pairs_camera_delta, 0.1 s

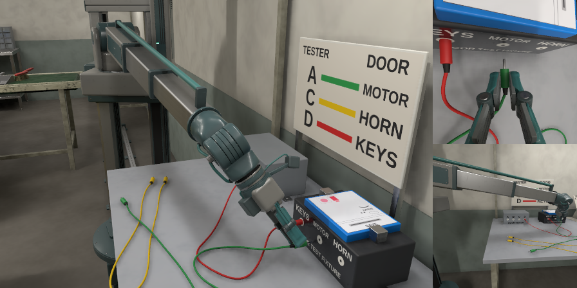R 157 186 716, 60 80 7, 27 -12 -95, 11. Base. Camera 487, 0 -94 -35

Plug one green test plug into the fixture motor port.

position x=+6 y=-1 z=+3 grip=-11 | base forward=+0 left=+0 turn_left=+0.0
